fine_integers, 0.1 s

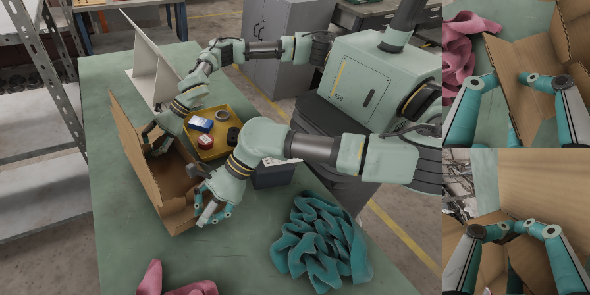R 719 -199 884, 70 8 -71, -67 42 -62, 1, tips 0 -9 144, 5 1 142, -11 1 144. L 688 108 920, 58 3 -82, 13 -99 6, 5, tips 0 13 142, 9 -6 141, -6 -6 140. Base. Camera 809 388 1460, -36 -61 -71, -87 49 3
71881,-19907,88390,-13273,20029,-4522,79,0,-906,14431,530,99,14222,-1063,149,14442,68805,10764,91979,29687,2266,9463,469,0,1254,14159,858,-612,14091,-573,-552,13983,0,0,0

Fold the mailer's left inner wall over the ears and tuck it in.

72017,-19805,87105,-13147,19974,-4837,0,0,42,13858,-611,-341,13527,544,-309,13508,68634,10229,91408,30153,1051,9480,0,0,745,14009,109,-61,13742,-20,-52,13735,4,-5,-3
